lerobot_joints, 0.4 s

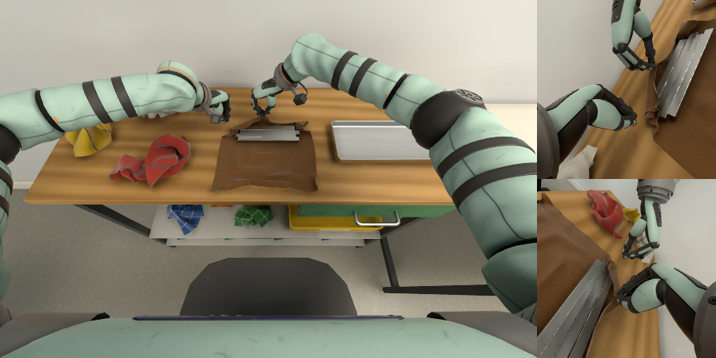R joints 79 29 -66 63 116 -64 -21, 580 14 906, 0 2 -100, 20 98 2, 0, tips 13 36 103, 17 46 105, 3 43 104. L joints 72 55 -71 101 69 -62 65, 560 125 905, 2 -1 -100, -91 41 -2, 0, tips 12 -36 105, 18 -43 106, 3 -42 105. Torso joints 247. Base. Head 0 55. Camera 127 0 1354, 47 0 -88, 0 -100 0
{"right_j1.pos": 78.9, "right_j2.pos": 28.6, "right_j3.pos": -65.8, "right_j4.pos": 62.8, "right_j5.pos": 116.3, "right_j6.pos": -63.8, "right_j7.pos": -21.1, "right_grip.pos": 0, "right_thumb_x.pos": 13.0, "right_thumb_y.pos": 36.0, "right_thumb_z.pos": 103.0, "right_index_x.pos": 17.5, "right_index_y.pos": 45.7, "right_index_z.pos": 105.3, "right_middle_x.pos": 3.4, "right_middle_y.pos": 43.0, "right_middle_z.pos": 103.5, "left_j1.pos": 72.5, "left_j2.pos": 55.0, "left_j3.pos": -71.4, "left_j4.pos": 101.4, "left_j5.pos": 68.6, "left_j6.pos": -61.9, "left_j7.pos": 65.1, "left_grip.pos": 0, "left_thumb_x.pos": 11.9, "left_thumb_y.pos": -36.1, "left_thumb_z.pos": 104.7, "left_index_x.pos": 18.5, "left_index_y.pos": -43.1, "left_index_z.pos": 105.7, "left_middle_x.pos": 3.1, "left_middle_y.pos": -41.9, "left_middle_z.pos": 105.1, "t1.pos": 247.4, "forward.pos": 0.0, "left.pos": 0.0, "turn_left.pos": 0.0, "pan.pos": -0.1, "tilt.pos": 55.0}

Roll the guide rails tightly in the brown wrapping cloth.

{"right_j1.pos": 79.4, "right_j2.pos": 26.3, "right_j3.pos": -65.6, "right_j4.pos": 57.1, "right_j5.pos": 115.0, "right_j6.pos": -62.4, "right_j7.pos": -20.9, "right_grip.pos": 1, "right_thumb_x.pos": 14.6, "right_thumb_y.pos": 47.8, "right_thumb_z.pos": 98.0, "right_index_x.pos": 16.7, "right_index_y.pos": 35.4, "right_index_z.pos": 101.1, "right_middle_x.pos": 3.6, "right_middle_y.pos": 41.1, "right_middle_z.pos": 102.6, "left_j1.pos": 72.4, "left_j2.pos": 55.0, "left_j3.pos": -71.4, "left_j4.pos": 101.4, "left_j5.pos": 68.6, "left_j6.pos": -61.8, "left_j7.pos": 65.1, "left_grip.pos": 0, "left_thumb_x.pos": 12.9, "left_thumb_y.pos": -39.0, "left_thumb_z.pos": 103.6, "left_index_x.pos": 18.0, "left_index_y.pos": -39.9, "left_index_z.pos": 104.7, "left_middle_x.pos": 3.4, "left_middle_y.pos": -41.0, "left_middle_z.pos": 104.9, "t1.pos": 247.5, "forward.pos": 0.0, "left.pos": 0.2, "turn_left.pos": 0.0, "pan.pos": -0.3, "tilt.pos": 55.0}
